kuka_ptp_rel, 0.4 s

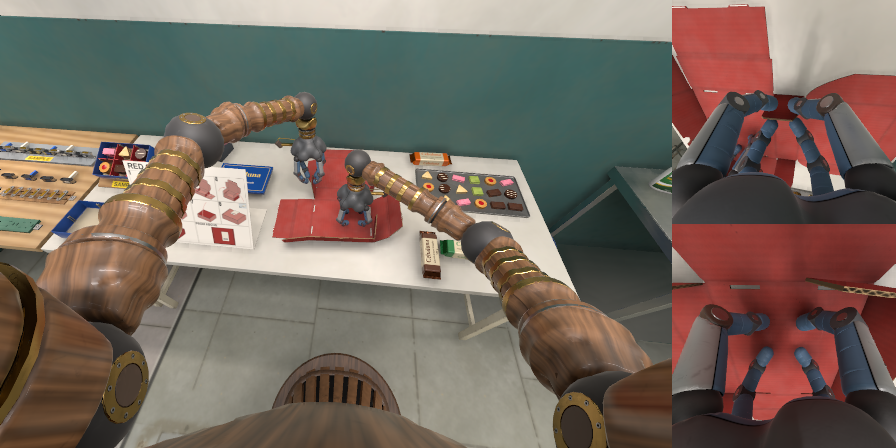R joints 20 53 -78 78 51 -92 -84, 714 -11 868, 1 -1 -100, -74 67 -2, 59, tips 0 -41 177, 37 -1 176, 0 37 176, -37 -1 176. L joints 17 82 -107 46 101 -79 -104, 841 171 949, -14 -1 -99, 66 74 -11, 29, tips 0 22 179, 26 0 179, 0 -27 179, -25 0 179. Torso joints 451. Base. Head 5 55. Camera 108 6 1684, 57 5 -82, 9 -100 0

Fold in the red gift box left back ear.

R: GRIP(68.5)
L: PTP_REL {A1 -0.36, A2 -1.16, A3 0.14, A4 -0.67, A5 -0.76, A6 0.63, A7 -0.10}
L: GRIP(11.6)
L: SET_thumb({thumb_x 0.0, thumb_y -7.4, thumb_z -0.5})
L: SET_index({index_x -6.7, index_y 0.0, index_z -0.4})
L: SET_middle({middle_x 0.0, middle_y 6.6, middle_z -0.4})
L: SET_ring({ring_x 6.7, ring_y 0.0, ring_z -0.4})
